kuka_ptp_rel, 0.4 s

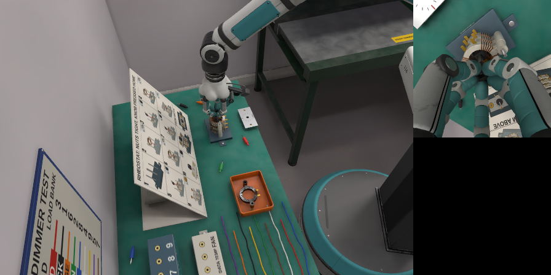R joints 0 53 79 0 46 -21, 702 1 105, 3 1 -100, 93 36 3, 14, tips 0 -15 146, 13 -4 146, 9 12 147, -9 12 147, -14 -4 147. Torso joints 753. Camera 555 717 884, 16 -60 -78, -98 -17 -7

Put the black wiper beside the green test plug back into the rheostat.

PTP_REL {A1 -0.05, A2 2.45, A3 -0.59, A4 0.01, A5 -1.87, A6 0.03}
GRIP(0.0)
